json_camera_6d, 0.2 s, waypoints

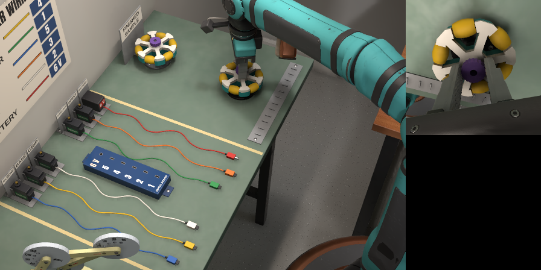R 96 -166 1523, 2 62 78, -10 -78 62, 29. Camera 1164, -2 -62 -78
{"arm": {"position": [0.096, -0.166, 1.523], "rotation": [-0.995, 0.087, -0.044, -0.096, -0.777, 0.622], "gripper": 0.029}}

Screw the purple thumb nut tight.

{"arm": {"position": [0.097, -0.166, 1.524], "rotation": [-0.885, -0.352, 0.306, 0.466, -0.698, 0.544], "gripper": 0.020}}
